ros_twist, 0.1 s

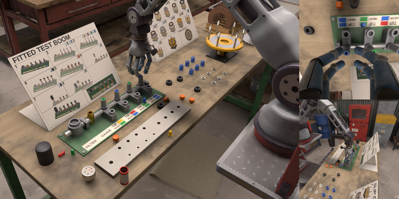R 853 -81 912, 0 1 -100, 1 100 1, 24, tips 18 -20 147, 18 20 146, -18 20 146, -18 -19 146. Base. Camera 162 734 1576, 48 -63 -61, -78 -63 3

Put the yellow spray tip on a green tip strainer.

twist: {linear: {x: -0.190, y: 0.092, z: -0.001}, angular: {x: 0.00, y: 0.00, z: 0.00}}
gripper: {position: 0.022}
thumb: {thumb_x: 0.000, thumb_y: 0.009, thumb_z: 0.000}
index: {index_x: 0.000, index_y: 0.000, index_z: 0.000}
middle: {middle_x: 0.000, middle_y: -0.016, middle_z: 0.003}
ring: {ring_x: 0.000, ring_y: 0.000, ring_z: 0.000}
cmd_vel: {linear: {x: 0.000, y: 0.000}, angular: {z: 0.00}}
